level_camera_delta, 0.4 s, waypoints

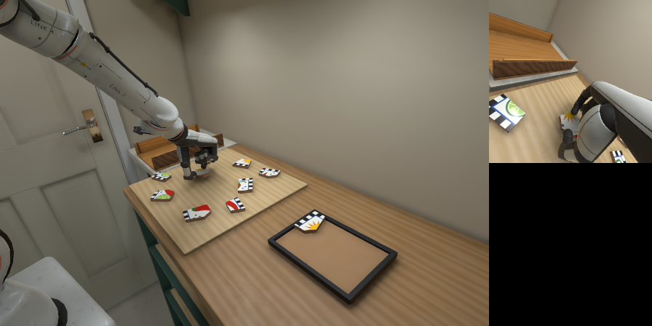R -205 432 846, 1 100 3, 45 -4 89, 22, tips 24 36 155, 24 97 157, 9 61 92, -14 58 81, -31 58 74. Base. Camera 455, -5 44 90, 99 11 0

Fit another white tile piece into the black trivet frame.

R556472432500510500486t500505499i500495498m500503497r500502499l500501498 B500500500
